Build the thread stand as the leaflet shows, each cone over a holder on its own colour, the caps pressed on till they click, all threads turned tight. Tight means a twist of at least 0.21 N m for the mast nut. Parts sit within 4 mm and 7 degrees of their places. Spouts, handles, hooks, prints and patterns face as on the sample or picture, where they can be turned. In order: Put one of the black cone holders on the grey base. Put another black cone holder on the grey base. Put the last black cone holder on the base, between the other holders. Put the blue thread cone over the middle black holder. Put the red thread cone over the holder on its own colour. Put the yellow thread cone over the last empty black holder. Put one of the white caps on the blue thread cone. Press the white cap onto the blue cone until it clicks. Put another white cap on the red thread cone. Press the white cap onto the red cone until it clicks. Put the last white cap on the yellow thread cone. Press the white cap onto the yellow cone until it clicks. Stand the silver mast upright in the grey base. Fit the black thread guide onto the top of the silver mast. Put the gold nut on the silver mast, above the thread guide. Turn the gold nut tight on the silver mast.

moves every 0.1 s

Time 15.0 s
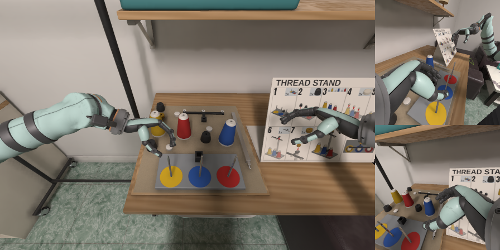C545 R566569312424564508511500599060t513503605i518575605m503576605e621596241 L487581308555564447431500428032t513483604i518439605m503439605e386563273 E500531

hold
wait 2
L495504505500499500500t500505500i500495500m500494500
L490511512500497500500t500511500i500489500m500489500
L485517520500495500500t500511500i500489500m500489500
L481522525500494500500t500508500
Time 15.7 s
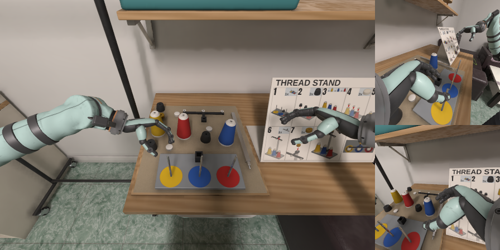C545 R566569313424564508511500599060t513503605i518575605m503576605e621596241 L484586313558564449434500425049t513491605i518429605m503429605e386565272 E500531

L479525528501494501500
L478527529501493501500
L477527530500492500500
L478526529500493500500
L479525527501493500500
